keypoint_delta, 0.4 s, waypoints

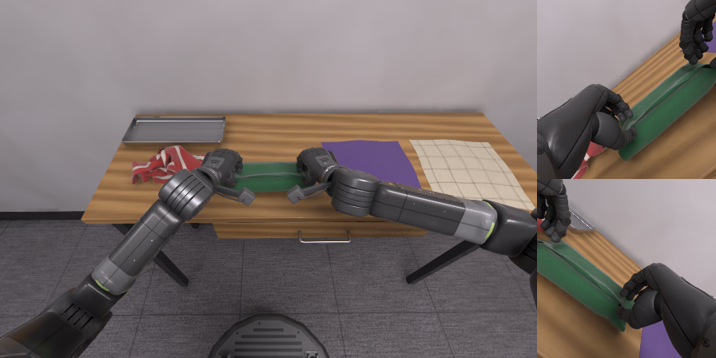R 93 498 401, -13 93 33, -20 -35 92, 18, tips 15 31 124, 21 63 126, 4 63 126, -13 63 122, -28 65 109. L -87 496 396, 12 93 34, -19 36 -92, 18, tips 15 -30 124, 21 -63 125, 4 -63 125, -12 -63 122, -27 -65 109. Base. Head 0 50. Camera 1378, 0 79 61, 100 0 0

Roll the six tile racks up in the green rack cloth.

R497496488507504481505507491i500500500m500500500r500500500l500500500 L501497488498502488497509481t500500500i500500500m500500500r500500499l500500500 B500500500
